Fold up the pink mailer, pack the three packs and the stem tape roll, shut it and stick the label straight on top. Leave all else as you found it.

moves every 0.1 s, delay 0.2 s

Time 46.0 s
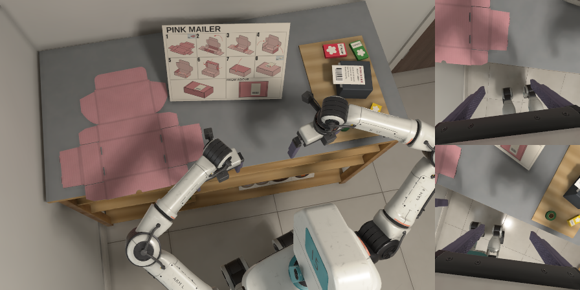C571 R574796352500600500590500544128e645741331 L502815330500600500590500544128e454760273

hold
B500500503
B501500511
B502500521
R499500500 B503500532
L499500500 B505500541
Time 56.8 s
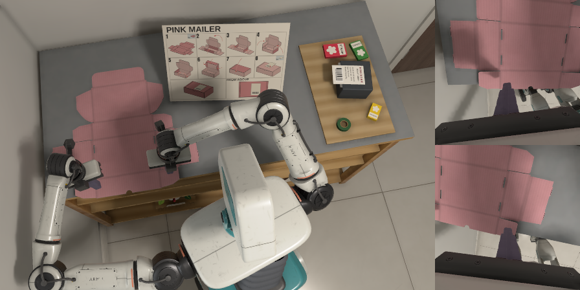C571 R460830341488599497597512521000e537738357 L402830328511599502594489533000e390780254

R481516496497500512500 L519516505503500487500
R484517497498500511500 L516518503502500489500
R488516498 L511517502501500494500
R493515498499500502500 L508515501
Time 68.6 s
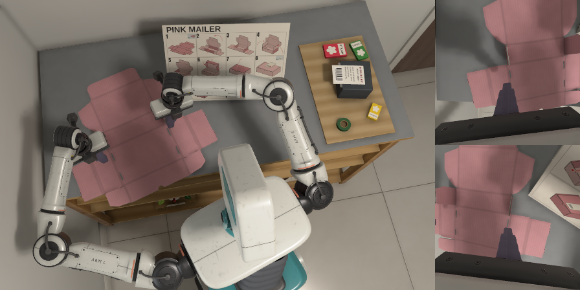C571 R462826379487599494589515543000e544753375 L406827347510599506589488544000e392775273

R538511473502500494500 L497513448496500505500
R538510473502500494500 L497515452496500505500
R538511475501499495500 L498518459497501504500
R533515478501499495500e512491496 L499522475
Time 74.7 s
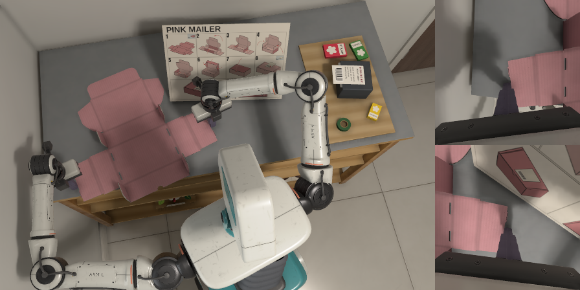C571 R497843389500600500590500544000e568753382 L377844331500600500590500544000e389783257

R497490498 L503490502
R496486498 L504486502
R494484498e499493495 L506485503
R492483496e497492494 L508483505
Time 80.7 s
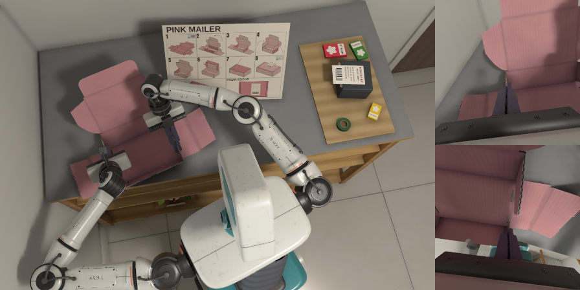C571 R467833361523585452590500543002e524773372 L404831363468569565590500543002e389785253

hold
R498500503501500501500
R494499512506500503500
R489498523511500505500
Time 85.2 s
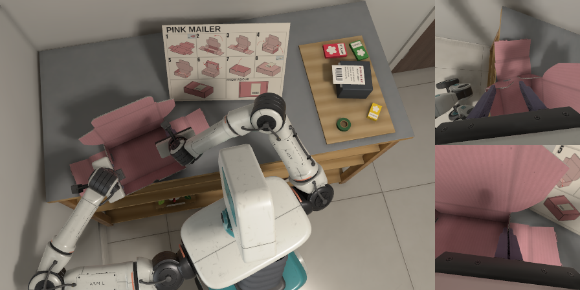C571 R458837380473578556590500543002e534738354 L417823334487595527459470586066e390779251

L491506521489500495500
L492508521490500496500
L493510519491500496500
L494510515493500497500
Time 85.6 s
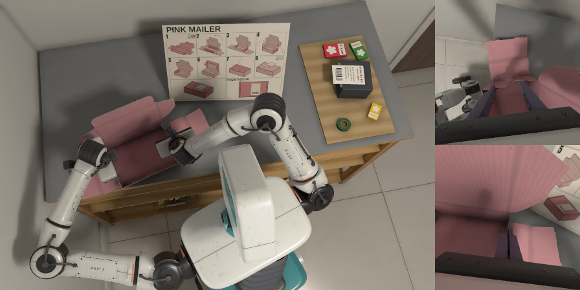C571 R458837380473578556590500543002e534738354 L414823342495599512457487589066e391774266

L495508511496500498500
L496507507
L497506504500500500500
L497505502
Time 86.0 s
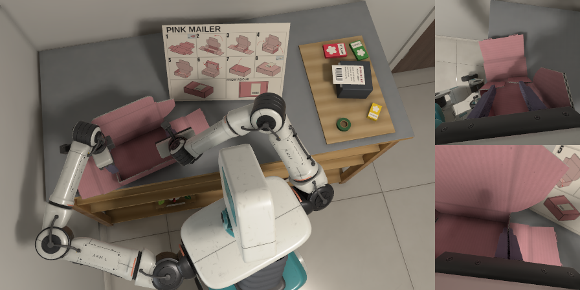C571 R458837380473578556590500543002e534738354 L411827348501600500457501590066e393774277

L498504501
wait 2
R501505499
R501501499499500499528
R501500499
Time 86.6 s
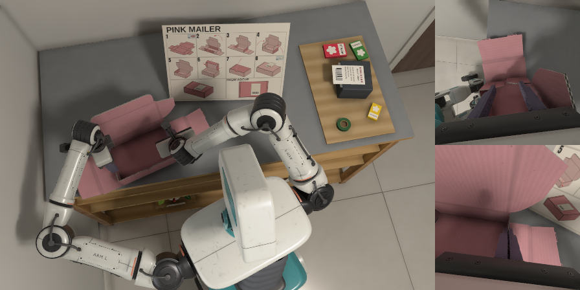C571 R458837380473578556590500543002e534738354 L411827349501600499457501590066e393774278

L499504500
R500499500500500500500
R500497498
R505482488
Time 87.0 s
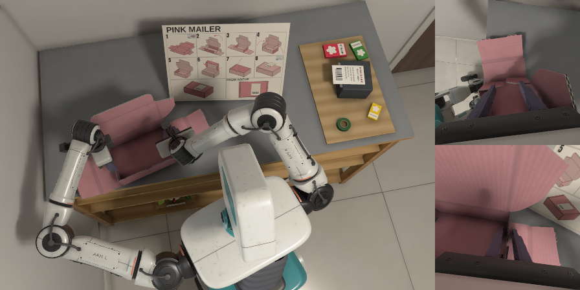C571 R458837379474579555590500543025e534738355 L411827349501600500457500590066e393774278

R512466479499500500470
R520466484491499500500
R526474496481497499500
R531483511471496499500
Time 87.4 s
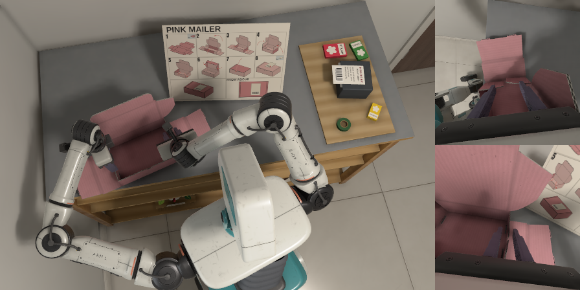C571 R461829374473579555590500544030e539733353 L411827350500600500457500590066e393774278

R535489520465495499500
R538494523463495500500
R539499521465497502500
R538510521476504507500e552538519
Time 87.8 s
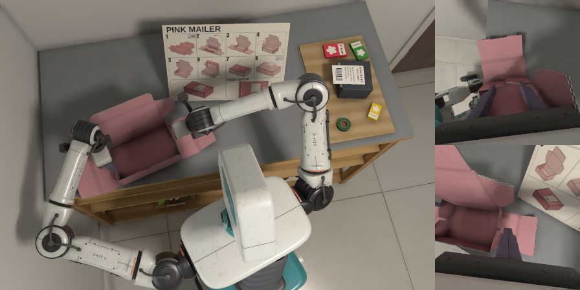C571 R474819377471594519587517545000e566740372 L410827350500600500457500590066e393774278

R536521521489511511500
R531528516495512511500
R524533512496510509500
R512538506498507505500
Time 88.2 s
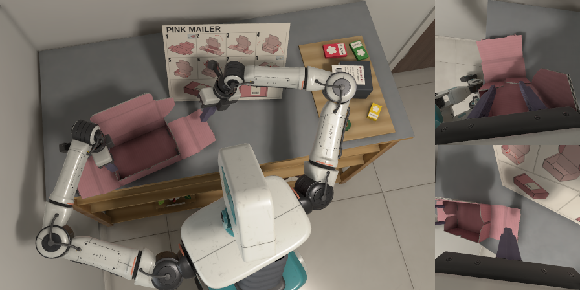C571 R491823386461591487586542531000e591758382 L410827350500600500457500590066e393774278

R500539500e502513504
R490526495500500500500e489502505
R484508493
R484494493
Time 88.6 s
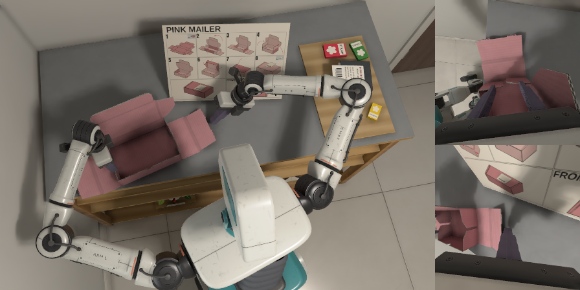C571 R497839389451586488584550520000e602768382 L410827350500600500457500590066e393774278

R485489493
R482492491
R478498490
R480495491500499499500
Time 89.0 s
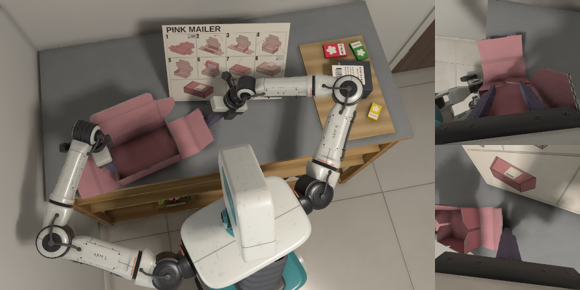C571 R491839386451586488584550521000e596765384 L410827350500600500457500590066e393775278

R483488493500498498500
R484483493501497497500
R482481492501496496500
R481482492502493494500e469484496
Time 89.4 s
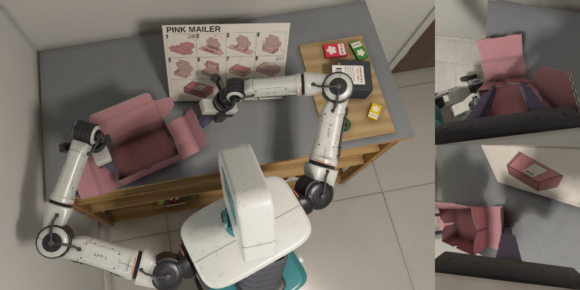C571 R483835382453587487585549522000e588762385 L410827350500600500457500590066e393775278

R480484492503490492500
R480485491505490489500
R479486490506491486500
R478488489507495484500
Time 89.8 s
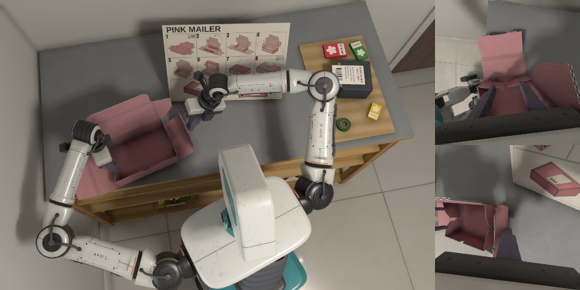C571 R475827379463592486586539533000e574756383 L410827350500600500457500590066e393775278

R478491489508498484540
R485496493506499489540
R495500497503500496540
R500502500501500499540
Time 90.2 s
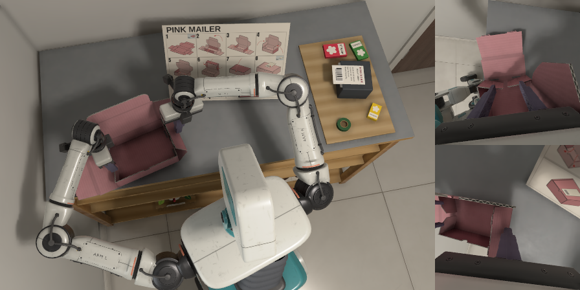C571 R466821374487599493589515543000e550750376 L410827350500600500457500590066e393775278

R501502500500500500533
hold
hold
R496502498502499496500
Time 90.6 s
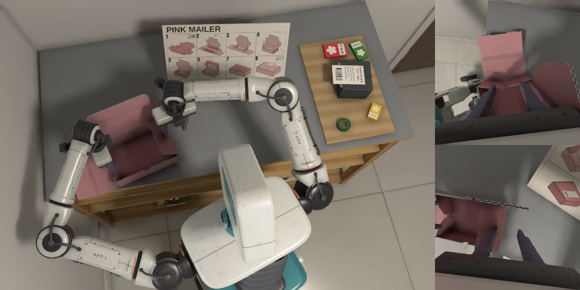C571 R465821374491599496590510543060e546749374 L410827350500600500457500590066e393775278

R493505496503499492500
R491513496503500493500
R492521496502500496500
R494528498e489508499
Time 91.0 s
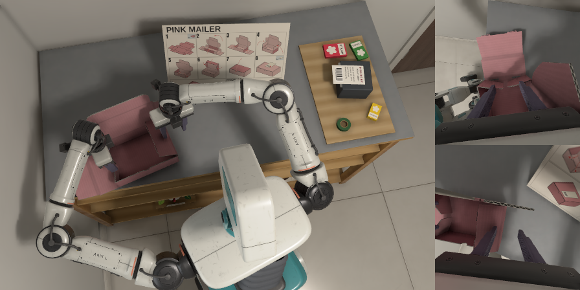C571 R464822373496600498590504544059e541750371 L410827350500600500457500590066e393775278

R497533499
R501534500
R502530501
R502522502
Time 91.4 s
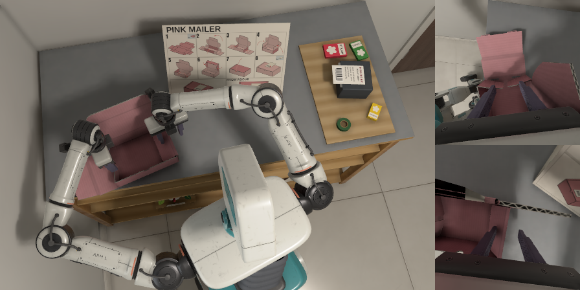C571 R461832372499600500590501544061e536753371 L410827350500600500457500590066e393774278

R502512502500500499460
R503507502500500498460
R504505503501500498460
R504504503
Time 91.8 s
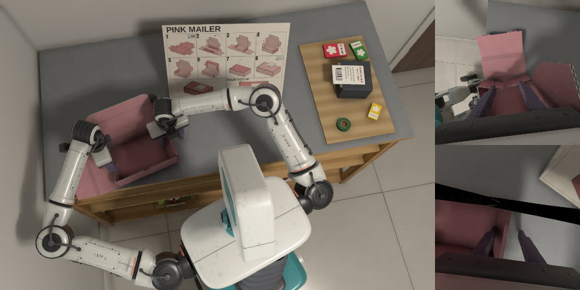C571 R461840371498600499590502544061e535757373 L410827350500600500457500590066e393775278

R504504503501500498462
hold
hold
hold
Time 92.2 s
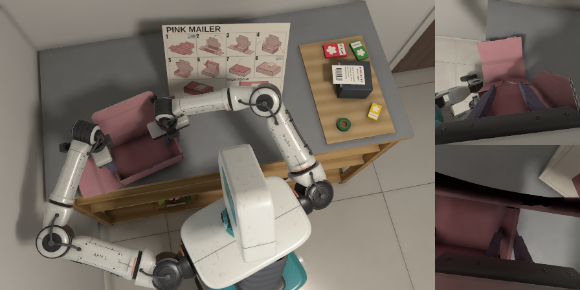C571 R461841371498600499590502543027e535757373 L411827350500600500457500590066e393775278

hold
hold
hold
R498503499 L500492498
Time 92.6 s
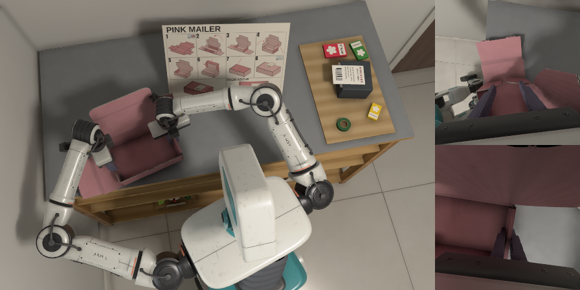C571 R462841372500600499590501543009e535757373 L411827350500600500457500590065e393774278

R499502500 L501478499499501500460
R509501500500501500500 L505474502501505500460
R520501501500503500500 L512481503502511499460
R534501503500504500500e530486508 L521490506503520499500
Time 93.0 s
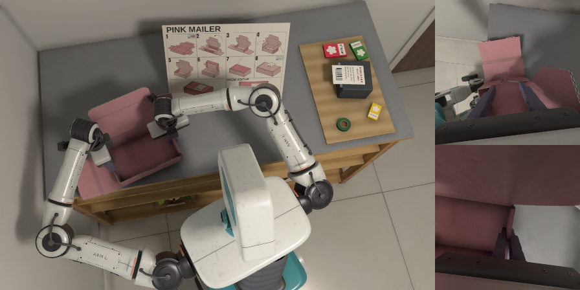C571 R462841372500600500590500543009e535757372 L411822349500600500457500591066e394773279

R544501504500505500500e539483508 L529497510504527498500
R549501503500506500500 L533500511505530498460
R549501503500506500500 L532500511505531497474e503500509
R549501503500506499500 L531500512505531497500e504499510
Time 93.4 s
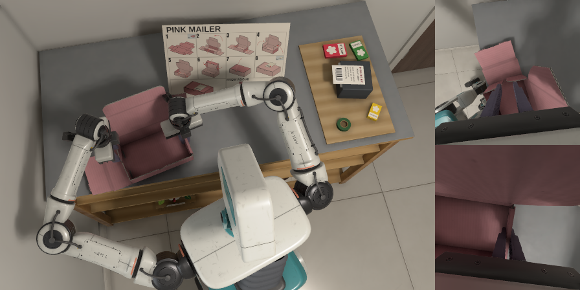C571 R475841373499600500593501538009e547751376 L419817352502600504485497599026e395771281

R549501503500507499500 L532500512505530497500
R548501503500507499500 L532500513505530497500
R547501503500506499500e544496498 L531500514504530497500
R547501503500506499500 L531500514504530497500
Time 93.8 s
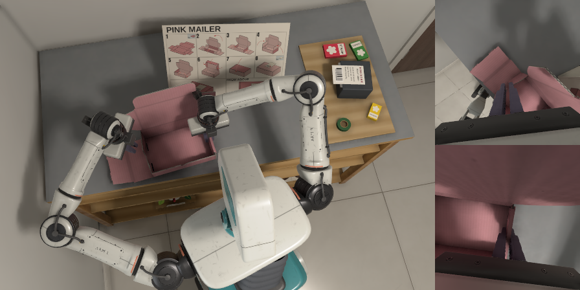C571 R497841374499600499596501528009e568747378 L434817357509599509531488594000e397771286

R548501502500506499500e550511499 L532500514505530497500
R548501502500506499500e554523501 L532500515505530497500
R547501503500506500500e554528498 L532500516504531497500
R547501503500507499500e554532494 L532500516504531496500
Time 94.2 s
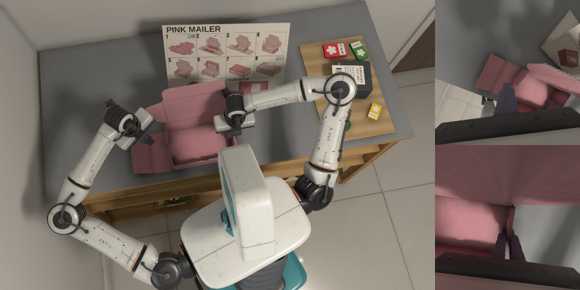C571 R515841375500600500598501519009e589748377 L446817362517598509565482573000e400773295

R545501503500506499500e549531489 L530500515504530496500
R536501503500505499500e537527489 L521500512505528496500
R525501502500503499500e524523493 L511500508504525497500
R512501501e511513497 L503500504503515498500
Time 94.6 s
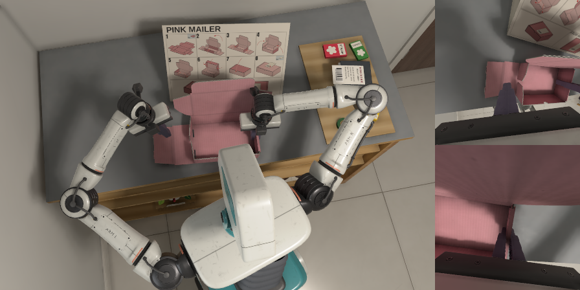C571 R536841375499600500600501509009e613762374 L460817369526596505590474534000e407775306

R504501501 L501500501501505499500
hold
hold
R500505501 L486511498501495496500
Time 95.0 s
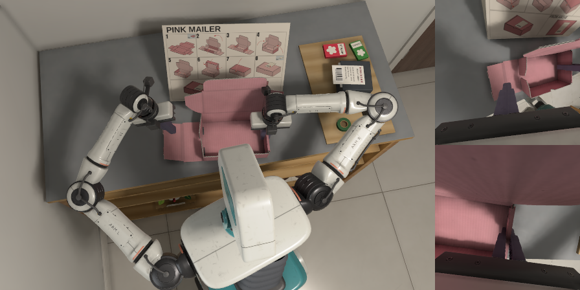C571 R545841376499600500600501506009e620768371 L464816372531595501595469505000e409777309

R500509501 L472521496502491491500
R500509501500501499500 L466525495502489488500
L470524496501489488500
L479527497501492492500
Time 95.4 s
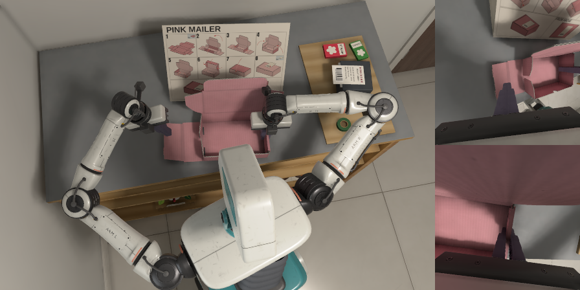C571 R545841376499600500600501506009e620768372 L458821371537593505592463511000e404782303

L489529499501495495500
R500510501500500500500 L497532500
L504531501
L512519502
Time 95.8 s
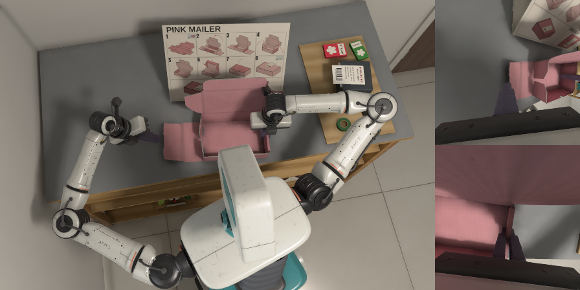C571 R545841376500600500600500505009e620768372 L449833369548587512584450521000e396792292

L517506502e502499504
L518495501e503494507
L517489501e503493507
L521493501
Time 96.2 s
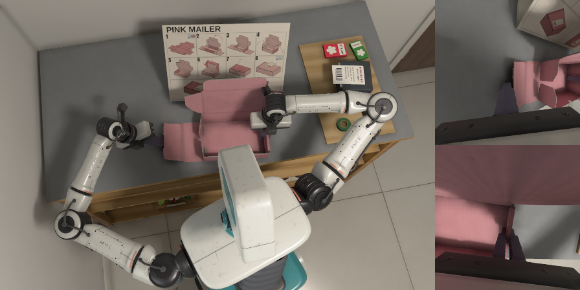C571 R545841376500600500600500505009e620768372 L453841370548587513584450521000e396796292

L524498502
L522495502499501501500
L518487502499502502500
L517483502499503503500
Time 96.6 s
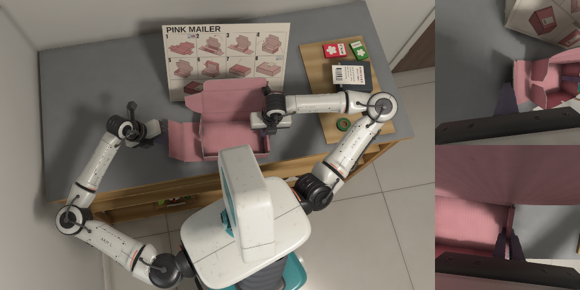C571 R545841376500600500600500506009e620768372 L462838370548587513584450521000e398794295

L522482502499505503500
L525483502499508505500
L523485502498510509500
L523486501498510513500
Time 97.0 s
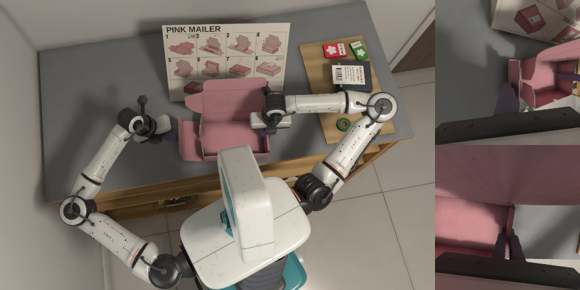C571 R545841376500600500600500505009e620768372 L469831370544589509588455518000e402789302

L523486501499509515500
L524489501499506517500
L523491501499502518540
L515496500499500512540
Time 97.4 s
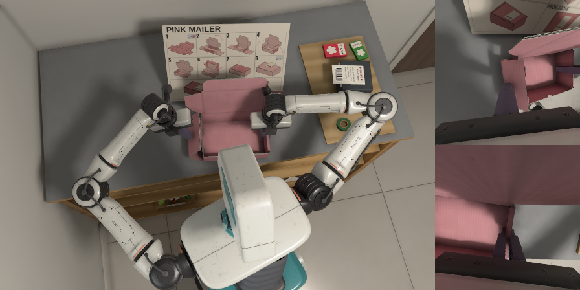C571 R545841376500600500600500506009e620768372 L478824371528596502596472505000e413779314

L505500500499500504540
L499502500499500501540
L500501500500500500540
L500501501500500500522
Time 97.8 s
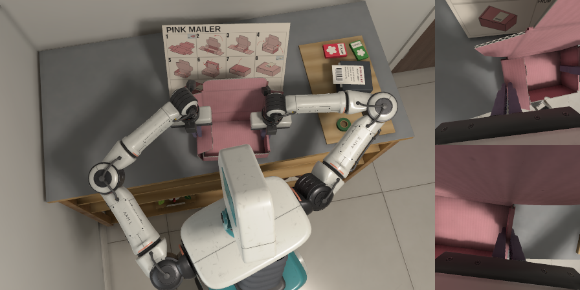C571 R545841376500600500600500506009e620768372 L485821371510599501599490504016e425771321

hold
hold
L501501502500500501500
L504503502500500505500
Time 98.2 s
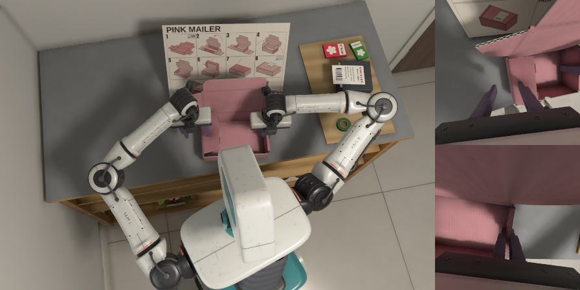C571 R545841376500600500600500506009e620768372 L485822371510599501599490504060e424771321

L508506502499500508500
L509513502499500507500
L509521501500500504500
L506528501e502508504
